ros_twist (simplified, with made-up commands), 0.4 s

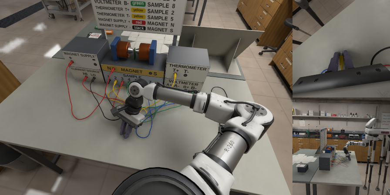R 518 171 17, -45 21 -87, 42 91 0, 18. Base. Head 12 49. Camera 246 16 597, 65 14 -75, 21 -98 0

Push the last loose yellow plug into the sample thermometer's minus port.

twist: {linear: {x: 0.031, y: -0.014, z: -0.005}, angular: {x: 0.00, y: 0.00, z: 0.00}}
gripper: {position: 0.018}
cmd_vel: {linear: {x: 0.000, y: 0.000}, angular: {z: 0.000}}
head: {pan: 0.00, tilt: 0.00}
